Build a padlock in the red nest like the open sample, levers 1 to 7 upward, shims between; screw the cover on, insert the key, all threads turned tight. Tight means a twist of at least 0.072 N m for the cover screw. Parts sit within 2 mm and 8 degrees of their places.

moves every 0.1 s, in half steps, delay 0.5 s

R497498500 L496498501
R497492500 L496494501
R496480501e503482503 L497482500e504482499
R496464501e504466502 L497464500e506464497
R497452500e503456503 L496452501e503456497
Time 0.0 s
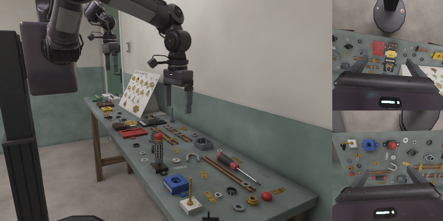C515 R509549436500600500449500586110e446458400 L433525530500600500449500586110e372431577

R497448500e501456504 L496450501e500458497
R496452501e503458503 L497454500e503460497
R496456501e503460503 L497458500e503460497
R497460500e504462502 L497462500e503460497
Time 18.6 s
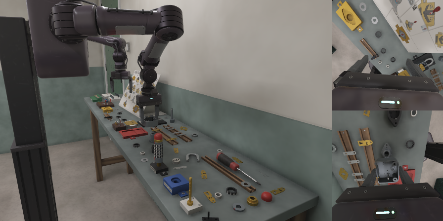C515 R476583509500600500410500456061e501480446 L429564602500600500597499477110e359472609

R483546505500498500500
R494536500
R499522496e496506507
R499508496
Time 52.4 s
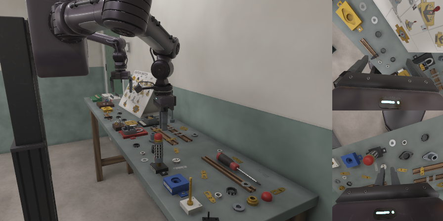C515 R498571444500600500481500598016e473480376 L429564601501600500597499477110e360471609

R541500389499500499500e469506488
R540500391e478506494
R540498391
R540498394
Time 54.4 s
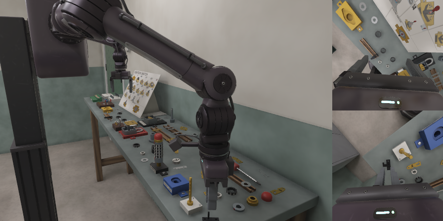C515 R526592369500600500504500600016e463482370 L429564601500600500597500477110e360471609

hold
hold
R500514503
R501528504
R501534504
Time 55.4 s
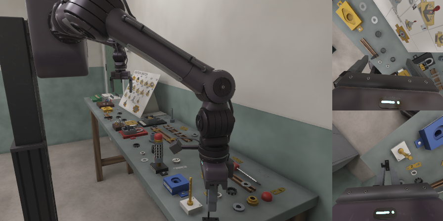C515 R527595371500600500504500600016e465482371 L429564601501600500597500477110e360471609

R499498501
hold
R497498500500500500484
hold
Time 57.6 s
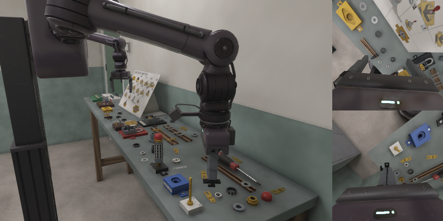C515 R526572372501600500503500600002e457480366 L429564601500600500597500477110e360472609

R448496602501466501500
R451494602503466500500
R449498601501464501500
R451498599500462500500
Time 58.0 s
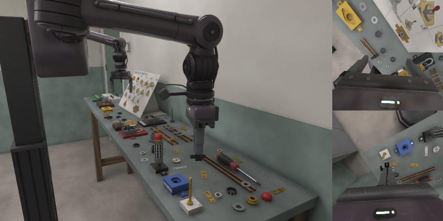C515 R517565391500600499484501599002e451480364 L429564601500600500597500477110e360471609

R451496599500460500500
R451496599501460501500
R452496598501460501500
R451496596500458500500
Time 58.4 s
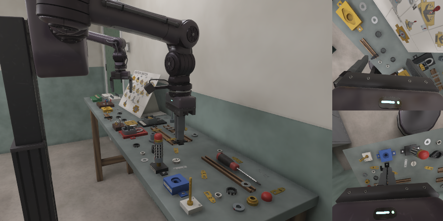C515 R506564414500600500458500591002e455479366 L429564601500600500597500477110e360472609

R451496596500458500500e578500559 Le504498499
R452496598501458501500e583492573
R454494599501458501500e584480588 Le506496500
R449496598501460501500e579468604
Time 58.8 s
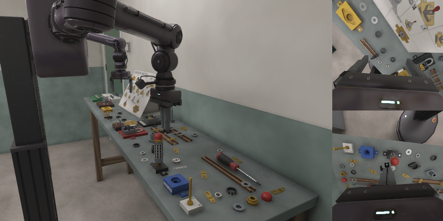C515 R497564434500600500436500576002e463479369 L429564601500600500597500477110e360472609

R451496596501460499500e572450619
R451496596500460500500e562446632 Le506498500
R452496598500460500500e546460638
R451496599501462501500e529468635
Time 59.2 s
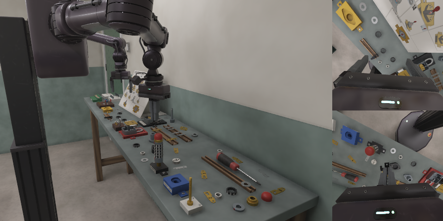C515 R486563458500600500412500548002e485478388 L429564601501600500597499477110e360471609

R449496601501464501500e513468636
R449496598503464500500e499480630
R449496598503466500500e490496623
R449496598501470501500e483502616
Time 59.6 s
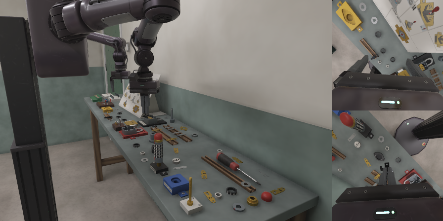C515 R477563477500600499403500523002e496470408 L429564602500600500597500477110e360471609

R452496592500474500500e475502607
R458496584501478499500e471502591
R466496568503482500500e471504571
R472496552501488501500e476502553
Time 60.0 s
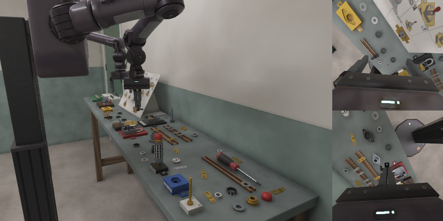C515 R466562500500600500400500495002e500463439 L429564602500600500597500477110e359472609

R481498532501492501500
R490498518
R496498507
hold
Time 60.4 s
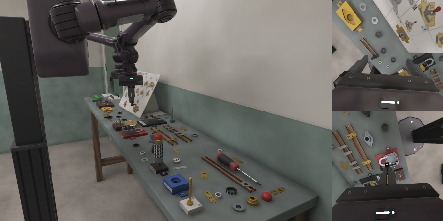C515 R456562522500600499403500475002e493464466 L429564602501600500597499477110e359472609

hold
hold
hold
R499500496
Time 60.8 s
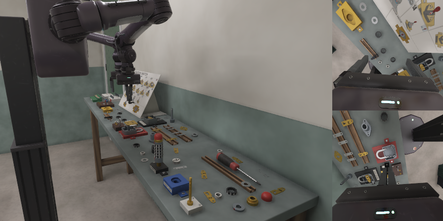C515 R453561528500600500404500471002e491464471 L429564602501600500597499477110e360471609

R500500494
R500500494
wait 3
B499493509
B498479525
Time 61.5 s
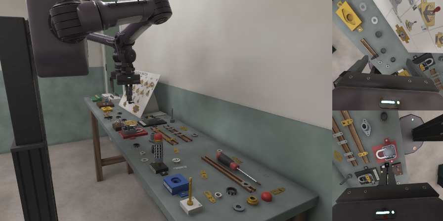C515 R453562528500600500404500471002e491464471 L429564602501600500597499477110e360472609

B498465542
B498458549
B497460546
B497471533
B499488514
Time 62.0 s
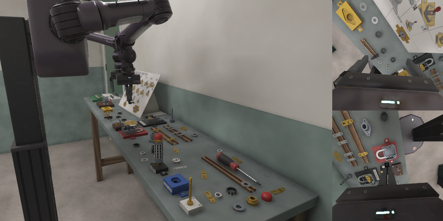C515 R453562528500600500405500470002e493464470 L427565601501600499598499479110e357471604

hold
hold
hold
hold
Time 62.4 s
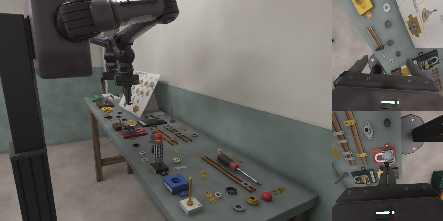C515 R453561520500600500409500458002e499464469 L418563590501600500600500491110e348471588

hold
hold
hold
hold
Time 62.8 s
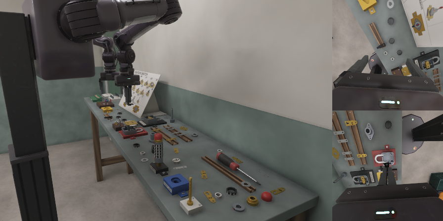C515 R453562520500600500410500456002e499464470 L417565589501600500600499494110e347472584

hold
R499514499
R500534494 L500496494
R502558493
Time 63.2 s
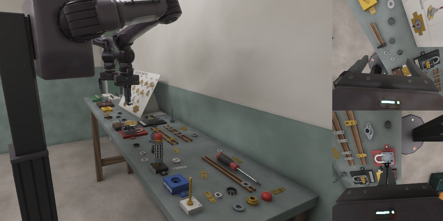C515 R453561519500600500410500456002e500464470 L417564588501600500600499494110e347471584

R500576494
R499582496
R499578496501498499500e488544517
R499564496e490534515
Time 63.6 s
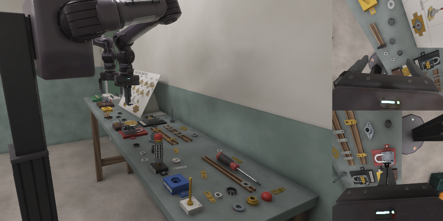C515 R452563520500600500410500456002e500465471 L416564589501600500600499494110e347472584

R499548496e490528512
R500532497
R500518497
R500508497
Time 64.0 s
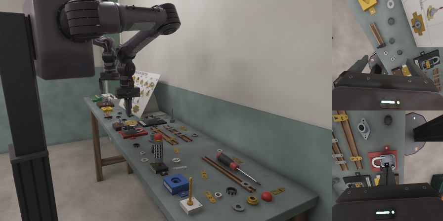C515 R452579519500600500410499456002e499475473 L417564589501600500600499494110e347471584

hold
hold
hold
hold
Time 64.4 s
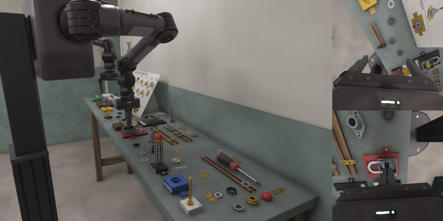C515 R452591519500600500411500455002e497481476 L416564589501600500600499494110e347472584

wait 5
R499508496
R499518493497498500500
R500520494
R500518497
R500514497
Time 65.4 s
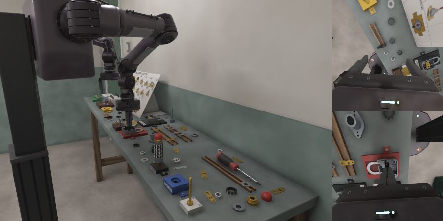C515 R452592519500600500411500455002e497482476 L417564589501600500600499494110e347472584

R499508496
hold
hold
R500504497
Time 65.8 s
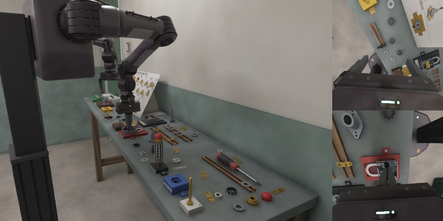C515 R452595519500600499411500454002e496484476 L417564589501600500600499494110e347472584

hold
hold
R500500497
R500496497
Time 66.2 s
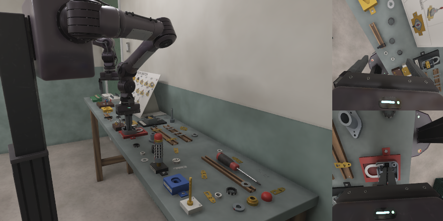C515 R452596519501600499411500454002e495485477 L416564589501600500600499494110e347472584

R500494497
hold
R500498497
R500500497
R500504497
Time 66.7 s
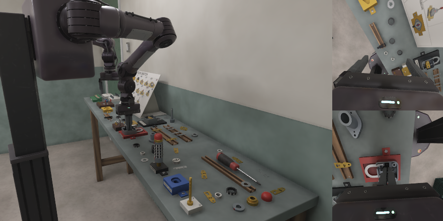C515 R452596519501600499411500454002e495485477 L417564589501600500600499494110e347472584

R500506497
R500504497
hold
hold
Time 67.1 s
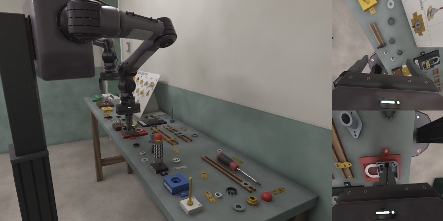C515 R452596519500600499411500454002e496485476 L417564589501600500600499494110e347472584

R500500497
R500496497
R500494497
hold
R500498497
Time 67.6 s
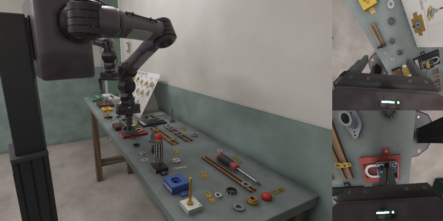C515 R452596519501600499411500454002e496485477 L416564589501600500600499494110e347472584

R499500499
R499504499
R500508497
hold
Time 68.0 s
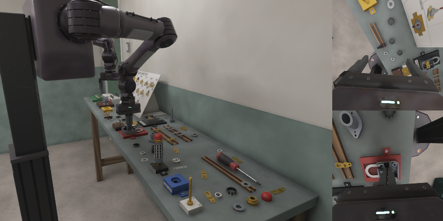C515 R453596519500600499411500454002e496485476 L417564589501600500600499494110e347472584

hold
R500500497
R500496497
R499494496
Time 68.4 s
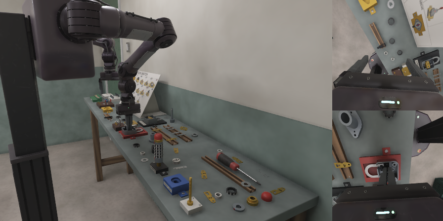C515 R452596519500600499411500454002e496485477 L417564589501600500600499494110e347472584

R496494496
R496498496
R497502497
R500506497
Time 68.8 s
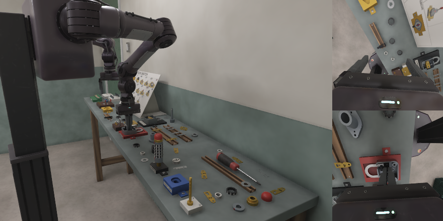C515 R452596519500600499411500454002e496485477 L417564589501600500600499494110e347472584

R500506497
hold
hold
R500500497
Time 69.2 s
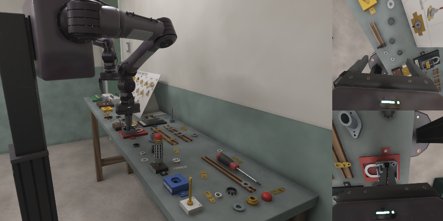C515 R452596519500600499411500454002e496485476 L417564589501600500600499494110e347472584

R500496497
R500494497
hold
R499498499
R500502500
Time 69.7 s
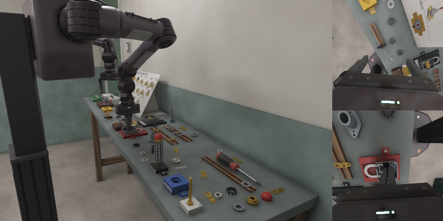C515 R452596519501600499411500454002e496485477 L416564589501600500600499494110e347472584

R500504497
R500506497
R500504497
hold
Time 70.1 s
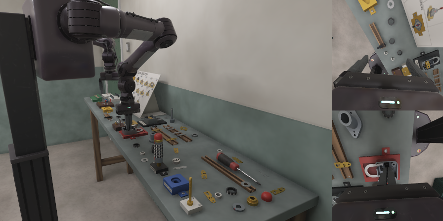C515 R452596519500600499411500454002e496485476 L417564589501600500600499494110e347472584

hold
R500500494
R502502496e497496503
R502504496
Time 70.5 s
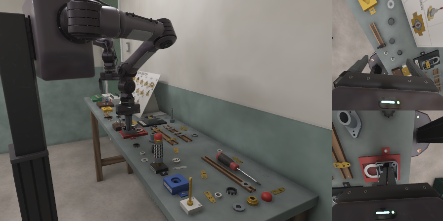C515 R452597519500600499411500454002e496486477 L417564589501600500600499494110e347472584

R500506497
R500506497
R500504497
hold
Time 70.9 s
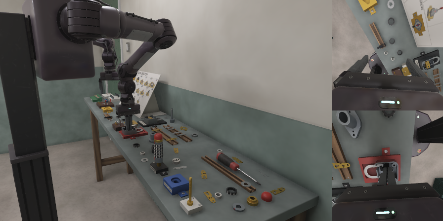C515 R452597519500600499411500454002e495485477 L417564589501600500600499494110e347472584

hold
R500500497500500500510
hold
hold
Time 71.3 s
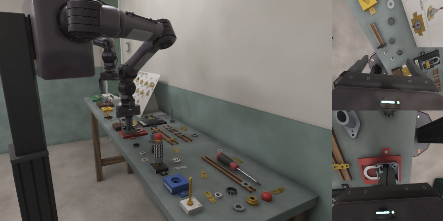C515 R452599519500600499411500454002e495486477 L417564589501600500600499494110e347471584

hold
hold
hold
R497480497
R499460496500500500515
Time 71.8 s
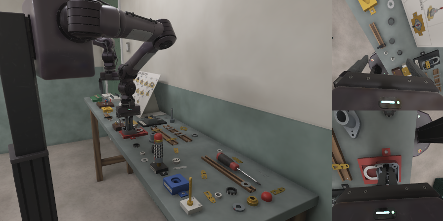C515 R452599519500600499411500454012e495486477 L417564589501600500600499494110e347471584

R507442490
R515434481
R532448458500504500500e534460460
R548470438500506500500e545468440
R561486422500508500500e551474424
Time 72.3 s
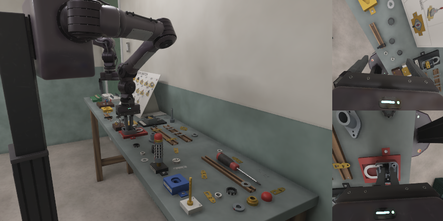C515 R452595519500600499411500454012e496484476 L417564589501600500600499494110e347471584

R572496413500512500500e552480409
R573500409500514500500e546486401
R572500407500514500500e538486395
R572498410500514500500e533504378
